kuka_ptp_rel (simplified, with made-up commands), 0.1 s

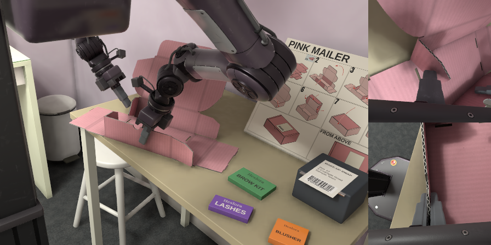R joints 43 15 -90 86 -56 -26 30, 281 92 38, -16 34 -93, 91 42 0, 3. L joints 24 81 -83 107 -7 4 102, 333 277 63, 33 -50 -80, -4 -85 52, 0. Torso joints 921. Base. Camera -184 -638 551, 57 68 -47, 78 -62 5

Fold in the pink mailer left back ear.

R: PTP_REL {A1 0.01, A2 -0.07, A3 0.01, A4 -0.03, A5 -0.03, A6 -0.02, A7 0.04}
R: GRIP(0.5)
L: PTP_REL {A1 0.22, A2 -2.31, A3 0.71, A4 -1.42, A5 -0.32, A6 -0.86, A7 2.52}
L: GRIP(0.5)
